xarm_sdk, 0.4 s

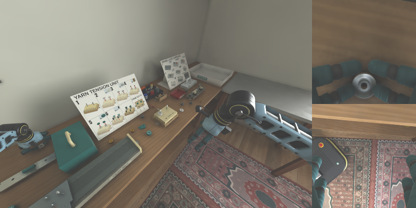R 414 -201 183, 19 22 -96, 77 -64 0, 112, tips 19 -66 131, 19 66 131, -19 66 131, -19 -66 131. L 461 697 6, 23 31 -92, 81 -58 0, 6, tips 19 12 106, 19 -10 105, -19 -18 109, -19 19 109. Base. Head 0 40. Camera 137 0 595, 76 0 -64, 0 -100 0
right.set_servo_cartesian([414.5, -201.3, 183.4, 179.7, -16.8, 50.2])
right.set_gripper_position(850)
right.move_thumb(18.6, -66.0, 131.1)
right.move_index(18.6, 65.9, 131.1)
right.move_middle(-18.6, 65.9, 131.1)
right.move_ring(-18.6, -66.0, 131.1)
left.set_servo_cartesian([461.1, 697.5, 6.1, 179.9, -22.8, 54.3])
left.set_gripper_position(46)
left.move_thumb(18.6, 12.1, 106.2)
left.move_index(18.6, -10.1, 105.2)
left.move_middle(-18.6, -18.4, 108.5)
left.move_ring(-18.6, 18.9, 108.9)
base.move(0.0, 0.0, 0.0)
head.move(0.0, 40.1)

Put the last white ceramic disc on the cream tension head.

right.set_servo_cartesian([414.6, -201.4, 183.4, 179.7, -16.7, 50.2])
right.move_thumb(18.6, -65.8, 131.2)
right.move_index(18.6, 65.7, 131.2)
right.move_middle(-18.6, 65.7, 131.2)
right.move_ring(-18.6, -65.7, 131.2)
left.set_servo_cartesian([461.3, 697.5, 4.3, 179.9, -22.9, 54.4])
left.set_gripper_position(99)
left.move_thumb(18.6, 14.8, 108.9)
left.move_index(18.6, -14.8, 109.0)
left.move_middle(-18.6, -12.4, 109.6)
left.move_ring(-18.6, 11.8, 109.0)
